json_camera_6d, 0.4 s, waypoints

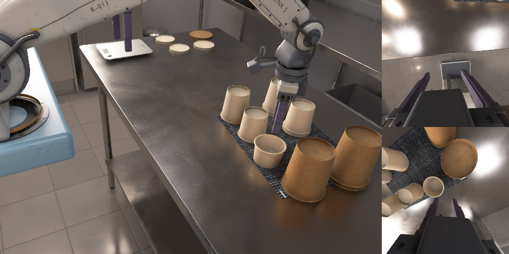R 211 -9 836, -4 75 66, -21 64 -74, 32. L -185 -234 920, -6 81 58, 48 54 -70, 80. Camera 638, 6 -81 -58
{"right": {"position": [0.211, -0.009, 0.836], "rotation": [0.978, 0.165, -0.129, -0.206, 0.638, -0.743], "gripper": 0.032}, "left": {"position": [-0.185, -0.234, 0.920], "rotation": [0.878, -0.235, 0.418, 0.476, 0.536, -0.697], "gripper": 0.080}}

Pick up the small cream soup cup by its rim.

{"right": {"position": [0.214, 0.071, 0.916], "rotation": [0.978, 0.164, -0.129, -0.205, 0.638, -0.742], "gripper": 0.032}, "left": {"position": [-0.185, -0.234, 0.920], "rotation": [0.878, -0.235, 0.418, 0.475, 0.536, -0.697], "gripper": 0.080}}
